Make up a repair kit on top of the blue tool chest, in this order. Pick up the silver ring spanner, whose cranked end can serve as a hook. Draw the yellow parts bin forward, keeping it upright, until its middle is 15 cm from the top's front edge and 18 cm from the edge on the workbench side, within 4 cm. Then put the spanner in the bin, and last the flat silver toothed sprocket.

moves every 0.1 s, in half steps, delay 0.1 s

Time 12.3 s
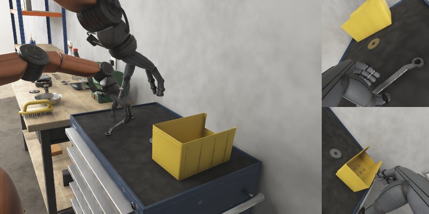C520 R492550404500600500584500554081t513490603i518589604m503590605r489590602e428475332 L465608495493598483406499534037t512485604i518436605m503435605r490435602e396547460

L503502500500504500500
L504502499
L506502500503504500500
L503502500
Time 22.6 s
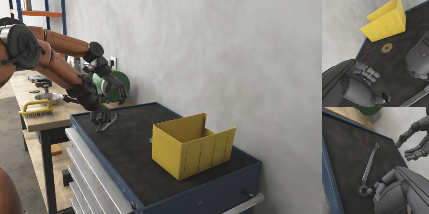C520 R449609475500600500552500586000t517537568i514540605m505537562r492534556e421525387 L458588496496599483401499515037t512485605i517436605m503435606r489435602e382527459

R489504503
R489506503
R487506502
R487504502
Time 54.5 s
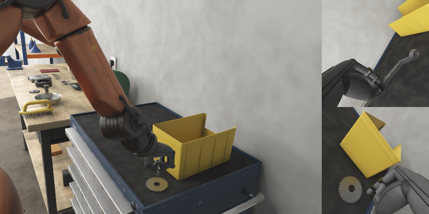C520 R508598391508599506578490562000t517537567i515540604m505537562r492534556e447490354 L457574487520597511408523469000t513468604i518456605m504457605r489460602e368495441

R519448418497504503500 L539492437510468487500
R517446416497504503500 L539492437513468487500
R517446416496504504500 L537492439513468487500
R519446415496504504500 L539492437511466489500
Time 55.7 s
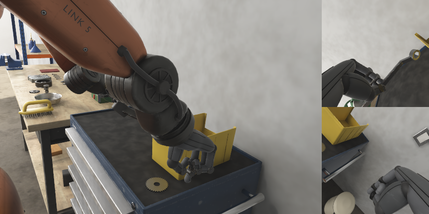C520 R518568341501600500583499555000t517537567i515540604m505537562r492534556e444478293 L481570449524584550457555428000t513468604i518456605m504457605r489460602e408492422

R503494491 L536506443511470489500
L528514454508478491500
L515524473504486496500
L505520489503494497500
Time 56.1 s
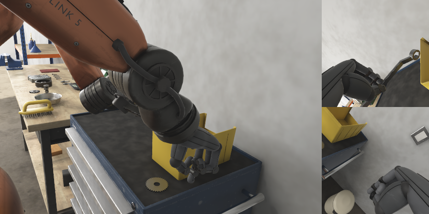C520 R519566339500600500583500555000t517537567i515540604m505537562r492534556e443478292 L488572438519579559476562425000t513468604i518456605m504457605r489460602e423500415

L501508499
Lt500474487
hold
hold
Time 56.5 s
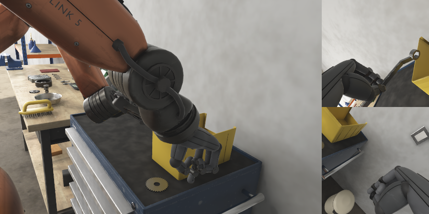C520 R518566340500600500583500555000t517537567i515540604m505537562r492534556e443478292 L488574438519578560478563425000t513468604i518456605m504457605r489460602e424501415

L499506499499498499500
L496516496499494496500
L493524496499492496500
L490528496499494496500e516522507
L486524497500496497500
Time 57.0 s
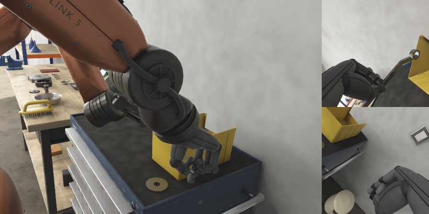C520 R518566340500600500583500555000t517537567i515540604m505537562r492534556e443478293 L487578437519578560483562424000t513468604i518456605m504457605r489460602e427504416

L480518497
L476508499
L475500500
L475498506500502500500
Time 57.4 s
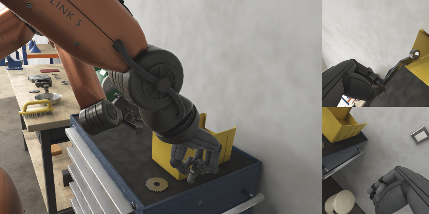C520 R518566340500600500583500555000t517537567i515540604m505537562r492534556e444477293 L483581437519578560484563424000t513468604i518456605m504457605r489460602e426504417

L476500516500506500500
L478500526500510500500
L478498534500512500500
L479498536500512500500
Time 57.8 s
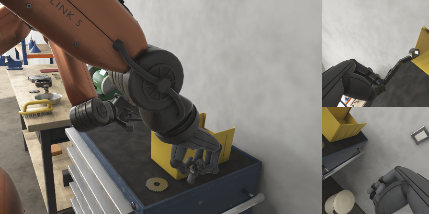C520 R518566340500600500583500555000t517537567i515540604m505537562r492534556e444477293 L478581441522578559480563425000t514468604i518456605m504457605r489460602e421501420

L481498534500512500500
L481498534499512501500
L481498534499512501500
L481500531500510500500
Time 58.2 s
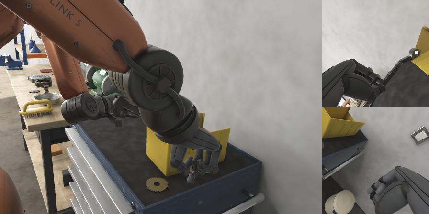C520 R518566340500600500583500555000t517537567i515540604m505537562r492534556e444477293 L474581448527578556473562426000t514468604i518456605m504457605r489460602e415498424

L483500529500508500500
L490498519500506500500
L496498507
hold
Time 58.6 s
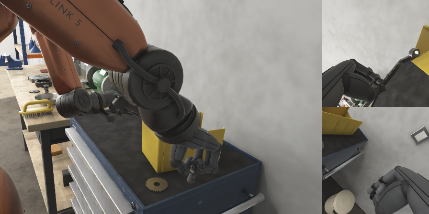C520 R518566340500600500583500555000t517537567i515540604m505537562r492534556e444477293 L472581453530578554469562428000t514468604i518456605m504457605r489460602e411497427

hold
L494500509501504501500
L488502521501510501500
L481502537501512501500r502505497
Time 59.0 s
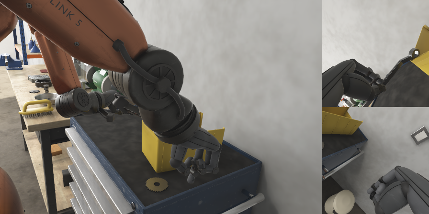C520 R519566340500600500583500555000t517537567i515540604m505537562r492534556e444477293 L471582455531578554467562429000t514468604i518456605m504457605r489460602e409497428

L474500550501516501500
L471500558500518500500
L468500564500518500500r500503498
L467498566500520500500
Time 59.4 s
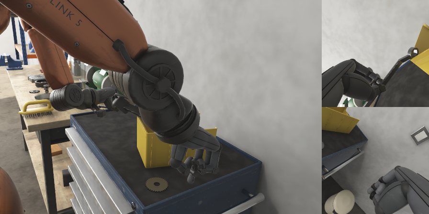C520 R518566340500600500583500555000t517537567i515540604m505537562r492534556e444477293 L466582466537578550458563434000t514468604i518456605m504457605r491460601e400495433

L466498567500520500500
L466500567500518500500
L467498566500516500500
L467498566500516500500
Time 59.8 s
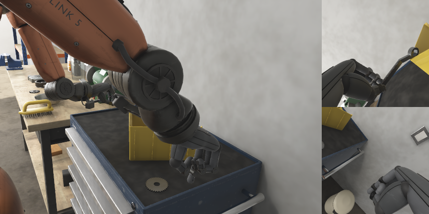C520 R518566340500600500583500555000t517537567i515540604m505537562r492534556e444477293 L459582480544578544449562441000t514468604i518456605m504457605r490460601e389495438

L467498566500516500500
L466498567500516500500
L467498566500514500500
L467498566501514501500
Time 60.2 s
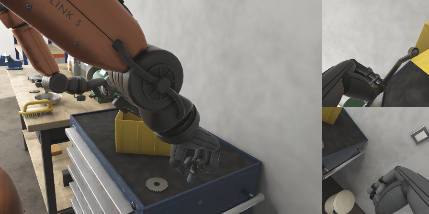C520 R518566340500600500583500555000t517537567i515540604m505537562r492534556e444477293 L453582494549578539443562447000t514468604i518456605m504457605r490460601e382497442

L468498564501514501500
L466500564500514500500
L466500564500512500500
L466498564501510499500
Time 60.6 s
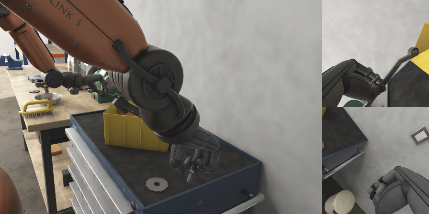C520 R518566340500600500583500555000t517537567i515540604m505537562r492534556e444477293 L446582508552578534437562453000t514468604i518456605m504457605r490460601e376502447

L467498563501510499500
L467498563500510500500
L466500564500510500500
L467500563500510500500
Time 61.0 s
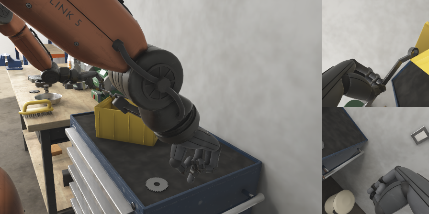C520 R518566340500600500583500555000t517537567i515540604m505537562r492534556e444477293 L439582522555578530434562458000t514468604i518456605m504457605r490460601e373510452

L467498563500510500500
L468498558501508501500
L471498553501506501500
L478498540501504499500t499475488m500506497
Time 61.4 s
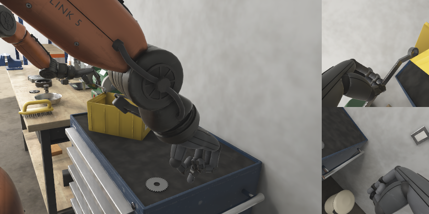C520 R518566340500600500583500555000t517537567i515540604m505537562r492534556e444477293 L432582535556578526431562463000t514468604i518456605m504457605r490460601e373519458

L485498527501502499500
L493498513
hold
hold
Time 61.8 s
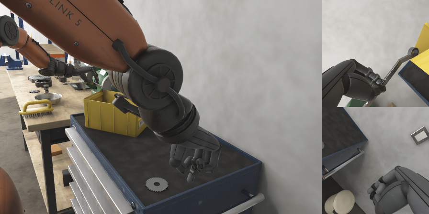C520 R518566340500600500583500555000t517537567i515540604m505537562r492534556e444477293 L429582540557578525431562464000t514468604i518456605m503458605r490460601e373523459

L508490491499498501500
L518480481496494501500
L524470476490488504500
L524468476483482506500t500474487m500505497r501502499
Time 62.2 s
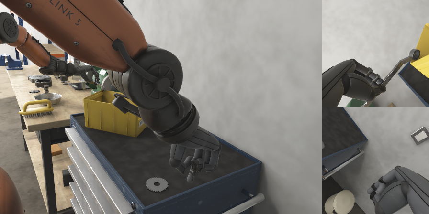C520 R518566340500600500583500555000t517537567i515540604m505537562r492534556e444477293 L432579538556579525431561460000t514469604i518456605m503458605r490460601e374516456

L526476473479476507500
L531488468478474509500
L535496464478474509500m501504498r500501499
L536498463478472509500
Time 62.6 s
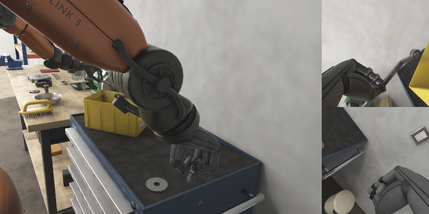C520 R518566340500600500583500555000t517537567i515540604m505537562r492534556e444477293 L438576532547586521437549440000t514469604i518456605m502458605r490460601e377505449

L535498461476472510500
L533496463476474510500
L535496464478474509500
L535498464478472509500
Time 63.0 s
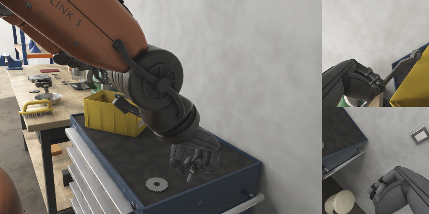C520 R518566340500600500583500555000t517537567i515540604m505537562r492534556e444477293 L445576523536592514448532421000t513469604i518456605m503457605r490459601e381499444

L536498463476472510500e494496497
L535498464476472510500e489506506
L531496468478472509500e506504503
L536500463476474507500e524504498
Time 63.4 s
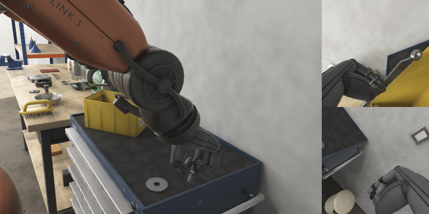C520 R518566340500600500583500555000t517537567i515540604m505537562r492534556e443478292 L452576515528596504465514407000t513469604i518456605m503457605r490458601e382499443

L536498463478474509500
L535500461476472510500
L535498464476472510500
L532504467478474509500
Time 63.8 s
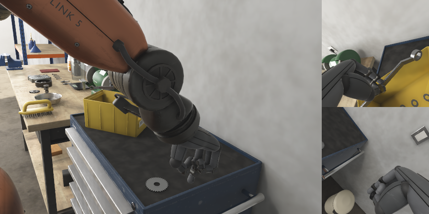C520 R518566340500600500583500555000t517537567i515540604m505537562r492534556e443478292 L459576507522597492485495401000t513469604i518456605m503457605r490458601e389500442

L526528473482478507500
L518554481486486506500
L508570491
L501578499497498500500
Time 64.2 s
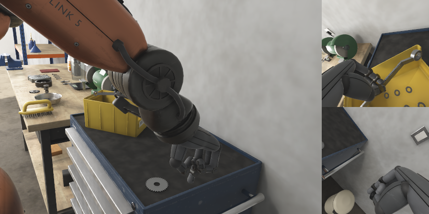C520 R519566340500600500583500555000t517537567i515540604m505537562r492534556e443478292 L465584501518597482499482402000t513469604i518456605m503457605r490458601e397506444

L499580499
L499578499m501506497r500501500
L500572500e517534514
L500562500e516532512
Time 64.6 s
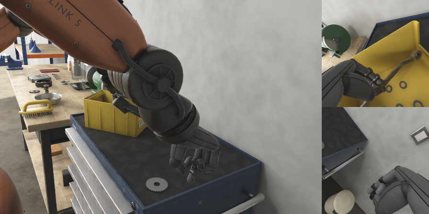C520 R518566340500600500583500555000t517537567i515540604m505537562r492534556e443478292 L465601501518597482499481402000t513469604i518456605m503457605r490458601e401513447

L499546499e514524508
L499530499t501474487r500503499e510516504
L499514499e504508501
Le501502501
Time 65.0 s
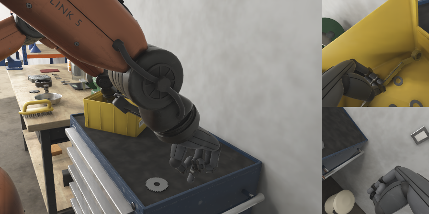C520 R518566340500600500583500555000t517537567i515540604m505537562r492534556e443478292 L465610501519597482499482402000t513469604i518457605m503457605r489458602e403517448

hold
hold
L500502500t501480491i499514493m501505497
L500502500t500493498i500505498m500502499r500501500
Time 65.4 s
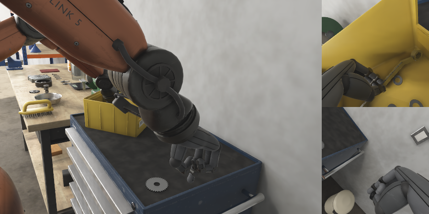C520 R518566340500600500583500555000t517537567i515540604m505537562r492534556e444477293 L465611501519597482499482402000t513469604i518456605m503457605r489458602e403517448

Lt500501500i501499500m500499500r500499500
Lt500503500i501497500m500496500r500496500
Lt500504500i500495500m500495500r499494500
Lt500513500i500484500m500484500r500485501
